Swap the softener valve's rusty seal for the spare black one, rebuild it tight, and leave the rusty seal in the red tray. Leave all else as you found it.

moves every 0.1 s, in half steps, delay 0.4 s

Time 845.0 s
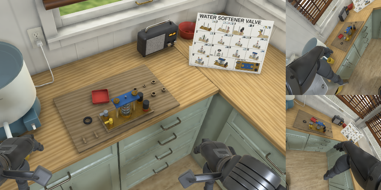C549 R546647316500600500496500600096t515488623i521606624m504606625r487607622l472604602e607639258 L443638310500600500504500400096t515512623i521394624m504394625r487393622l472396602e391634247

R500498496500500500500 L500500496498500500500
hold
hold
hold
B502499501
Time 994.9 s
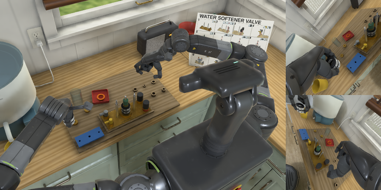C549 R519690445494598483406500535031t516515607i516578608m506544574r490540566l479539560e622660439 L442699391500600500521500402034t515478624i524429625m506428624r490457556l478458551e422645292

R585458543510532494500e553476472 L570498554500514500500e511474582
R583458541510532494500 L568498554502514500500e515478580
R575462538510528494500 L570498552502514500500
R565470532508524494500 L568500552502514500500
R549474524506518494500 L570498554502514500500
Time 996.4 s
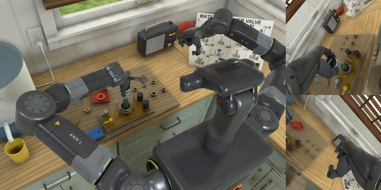C549 R558673466500600500433500574031t516515607i516578608m506544574r490540566l479539560e645652428 L492703431500600500486500401034t515478624i524429625m506428624r490457556l478458551e437636348

L500518496
L500508496
Li499508498m500508498
L498498498
hold
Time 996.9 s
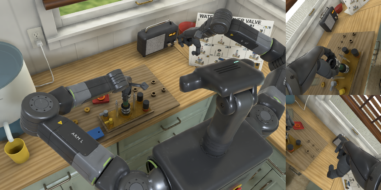C549 R558673466500600500433500574031t516515607i516578608m506544574r490540566l479539560e645653428 L492711431500600501486501401034t515478624i524429625m506428624r490457556l478458551e436641350

hold
hold
R498496496 L498498496
R496496494
hold
R498498496 L498498496
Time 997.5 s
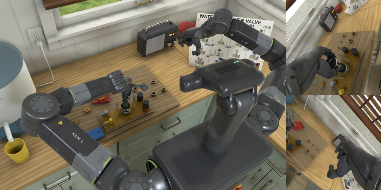C549 R558673466500600500433500574031t516515607i516578608m506544574r490540566l479539560e645653428 L492712431500600501486501401034t515478624i524429625m506428624r490457556l478458551e436641350

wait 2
L500498496
L500500494
L500502492500502498500
L498506494
L498506496
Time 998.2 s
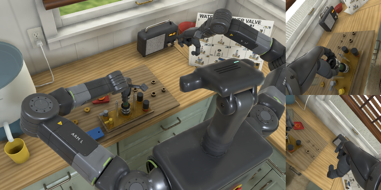C549 R558673466500600500433500574031t516515607i516578608m506544574r490540566l479539560e645652428 L491712431500600501486501401034t515478624i524429625m506428624r490457556l478458551e436642350

L500508498
L500508498
L500508498
L500506496
hold
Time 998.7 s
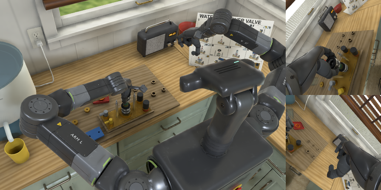C549 R558673466500600500433500574031t516515607i516578608m506544574r490540566l479539560e645652428 L491714430501600501485501401034t515478624i524429625m506428624r490457556l478458551e436643350

hold
L498496498
hold
L498502498
L500512498
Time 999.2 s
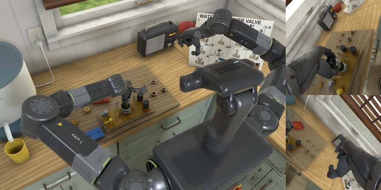C549 R558673466500600500433500574031t516515607i516578608m506544574r490540566l479539560e645652428 L492716430501600501485501401034t515478624i524429625m506428624r490457556l478458551e436644350

L500522496
L500526496
L500526498500498500500t502483496i498508498m500507499
L500522498
L500518498
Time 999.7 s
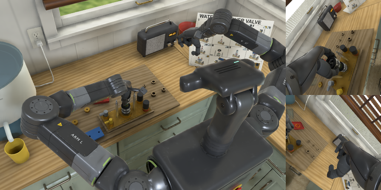C549 R558673466500600500433500574031t516515607i516578608m506544574r490540566l479539560e645652428 L492717430501600501485501401034t515478624i524429625m506428624r490457556l478458551e436645350

L500508498
L500502496
hold
hold
hold
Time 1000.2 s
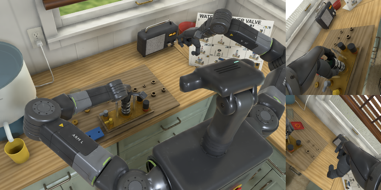C549 R558673466500600500433500574031t516515607i516578608m506544574r490540566l479539560e645652428 L492724430501600500486500401034t515478624i524429625m506428625r490457556l478458551e436649352

Lt501490498i499505499m500505499
Lt500498500i500501500m500501500
Lt500501500i500499500m500499500
Lt500501500i500498500m500498500
Lt500502500i500498500m500498500
Lt500502500i500497500m500497500
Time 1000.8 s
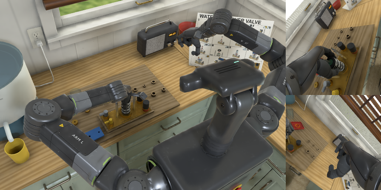C549 R558673466500600500433500574031t516515607i516578608m506544574r490540566l479539560e645652428 L492724430501600501486501401035t515478624i524429625m506428625r490457556l478458551e436649351

Lt500503500i500497500m500497500
Lr500501502l500501501
Lm500499500r500502503l500502504
Lr500504505l501503504
L500490498t500504500i500496500m500497500r500502506l501502505e502484500
L500468498r500500504e504472498
L498440498m500497500r500500502
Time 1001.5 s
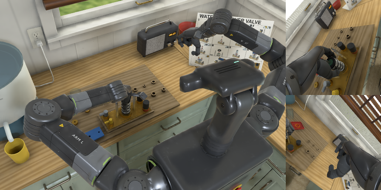C549 R558673466500600500433500574031t516515607i516578608m506544574r490540566l479539560e645652428 L492724430501600500486501401044t515483624i524424625m506423626r490458558l478459552e436649351

L498414496r500500502l500500502
L488406498500498500500t500503500i500497500m500497500r500500502
L466418505500488500500t500508500i500492500m500492500r500500502
L438442514500482500500t500507500m500493500r500500502l501500502
L411472521500480500500
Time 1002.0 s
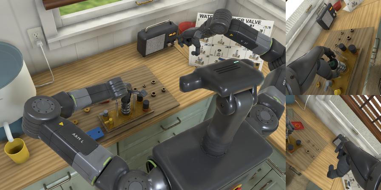C549 R558673466500600500433500574031t516515607i516578608m506544574r490540566l479539560e645653428 L492716430501600501486501401051t515486624i524420625m506420626r490460563l478461557e436642350

L395492526498480500500
L389502526498480500500
L391502526500480500500
L391502524502480500500e492510490
L393506524502480500500
